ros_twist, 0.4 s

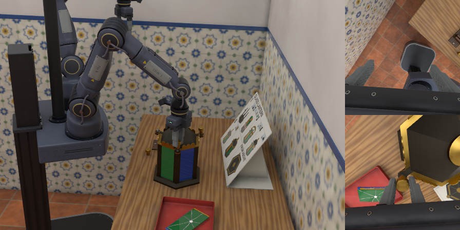R 388 -393 218, 0 0 -100, 81 59 0, 25. L 342 349 472, 0 0 -100, 22 -98 0, 110. Camera -126 -1804 1040, 30 86 -43, 95 -31 4

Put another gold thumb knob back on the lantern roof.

right_twist: {linear: {x: 0.000, y: 0.000, z: -0.024}, angular: {x: -0.01, y: 0.02, z: 0.02}}
right_gripper: {position: 0.020}
left_twist: {linear: {x: 0.000, y: 0.000, z: 0.000}, angular: {x: 0.00, y: 0.00, z: 0.00}}
left_gripper: {position: 0.110}
